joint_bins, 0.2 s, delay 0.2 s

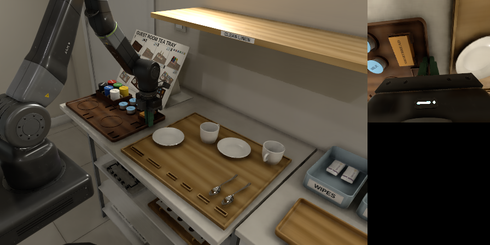R joints -8 46 98 0 36 12, 514 -2 882, 0 0 -100, -8 -100 0, 6. Torso joints 508. Base. Camera -119 -700 1459, 66 54 -52, 65 -76 4

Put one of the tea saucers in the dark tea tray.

128 128 127 131 129 124 0 128 128 128 128
